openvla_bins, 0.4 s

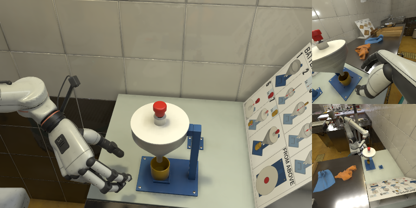R -96 164 849, 70 42 57, 20 65 -73, 66, tips 22 23 177, 34 110 178, 9 110 178, -14 57 94, -31 55 85. Base. Camera 1621, -1 -74 -67

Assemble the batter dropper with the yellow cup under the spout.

114 122 119 128 128 128 124 128 128 128 128 128 128 128 128 128 128 128 128 128 128 128 128 128 128
